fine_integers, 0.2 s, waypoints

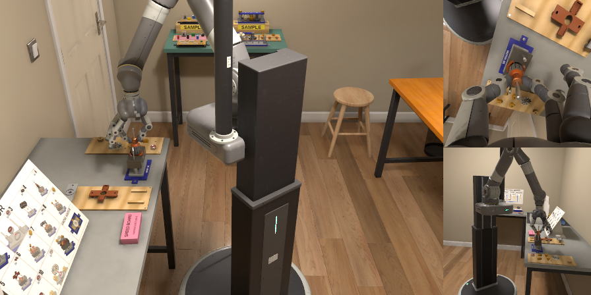R 383 272 978, 1 5 -100, 28 96 6, 16, tips 0 -21 175, 30 94 176, 0 18 177, -30 98 175. Base. Camera -1010 834 1863, 69 -49 -54, -58 -82 -1
38277,27237,97850,4421,31050,871,1613,0,-2122,17535,3034,9405,17594,0,1821,17747,-3034,9804,17533,0,0,0

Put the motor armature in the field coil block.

38283,27253,97436,4417,31042,870,147,0,-886,17068,3034,9415,17585,0,-128,16932,-3034,9876,17491,3,0,3
